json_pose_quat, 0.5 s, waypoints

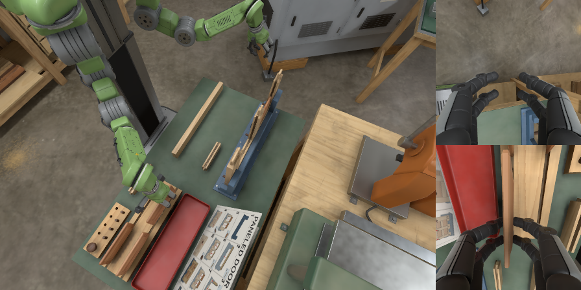R 455 -429 103, 12 0 -99, -99 0 -12, 9, tips 18 -12 146, 18 13 145, -18 12 146, -18 -13 145. L 496 390 170, 25 25 -94, 97 -7 25, 34, tips 19 25 146, 18 -25 146, -18 -26 147, -18 25 147. Base. Camera 712 -497 972, -19 38 -91, 88 47 1
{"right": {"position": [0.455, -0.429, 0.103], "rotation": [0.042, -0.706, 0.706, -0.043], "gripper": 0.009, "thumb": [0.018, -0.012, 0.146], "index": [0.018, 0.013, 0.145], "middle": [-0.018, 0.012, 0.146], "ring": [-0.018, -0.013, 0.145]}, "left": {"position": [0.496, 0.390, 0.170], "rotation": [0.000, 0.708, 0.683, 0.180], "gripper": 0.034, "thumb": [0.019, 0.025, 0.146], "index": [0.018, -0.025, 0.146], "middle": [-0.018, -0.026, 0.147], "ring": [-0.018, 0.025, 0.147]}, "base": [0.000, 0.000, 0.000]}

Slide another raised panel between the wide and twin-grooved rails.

{"right": {"position": [0.455, -0.429, 0.133], "rotation": [0.042, -0.706, 0.706, -0.042], "gripper": 0.000, "thumb": [0.018, 0.021, 0.124], "index": [0.018, -0.031, 0.113], "middle": [-0.018, -0.033, 0.111], "ring": [-0.018, 0.031, 0.113]}, "left": {"middle": [-0.018, -0.025, 0.146]}}
